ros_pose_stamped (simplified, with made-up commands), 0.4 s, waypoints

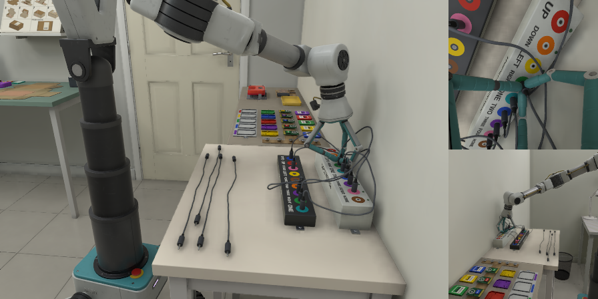R 719 22 53, 22 3 -98, 97 14 22, 8, tips 0 -9 165, 11 3 168, -10 4 167. Base. Camera 611 -817 426, -24 90 -38, 97 25 0
pose: {position: {x: 0.7191, y: 0.0217, z: 0.0528}, orientation: {x: 0.651, y: 0.752, z: 0.084, w: 0.070}}
gripper: {position: 0.0077}
thumb: {thumb_x: 0.0000, thumb_y: -0.0089, thumb_z: 0.1646}
index: {index_x: 0.0110, index_y: 0.0026, index_z: 0.1675}
middle: {middle_x: -0.0097, middle_y: 0.0041, middle_z: 0.1674}
base: {forward: 0.0000, left: 0.0000, turn_left: 0.000}

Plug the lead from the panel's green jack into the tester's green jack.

pose: {position: {x: 0.7200, y: 0.0219, z: 0.0665}, orientation: {x: 0.651, y: 0.752, z: 0.082, w: 0.070}}
gripper: {position: 0.0199}
thumb: {thumb_x: 0.0000, thumb_y: -0.0154, thumb_z: 0.1678}
index: {index_x: 0.0139, index_y: 0.0092, index_z: 0.1671}
middle: {middle_x: -0.0142, middle_y: 0.0085, middle_z: 0.1673}
